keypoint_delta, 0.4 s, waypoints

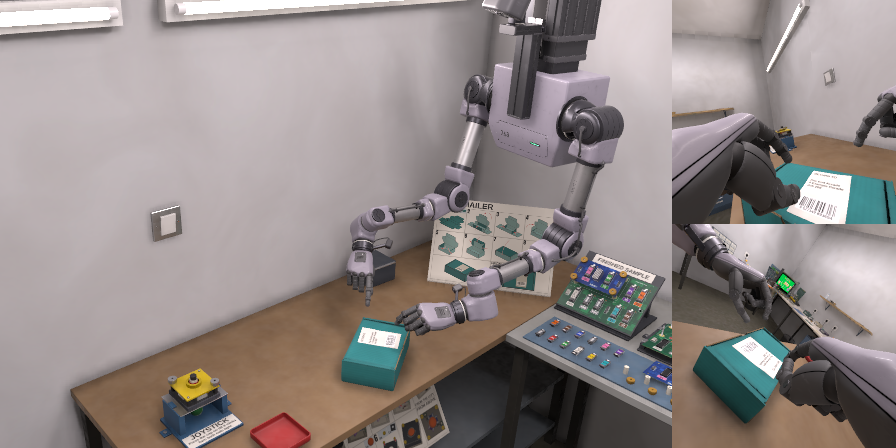R 106 993 1713, -2 97 -24, -9 -24 -97, 0, tips 32 78 95, 26 110 121, 5 40 64, -11 38 59, -27 36 54. L 209 986 1549, -70 68 20, 67 55 50, 15, tips 15 -25 125, 22 -68 125, 5 -44 74, -11 -40 66, -27 -38 59. Base. Camera 1119, 1 40 92, 100 -2 0

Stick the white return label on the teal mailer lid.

R492549477498501499499501499t500500500i500500500m500500500r500500501l500500500 L541450489515512511482485486t500517500i502484500m500500500r500500499l500500500 B500500500
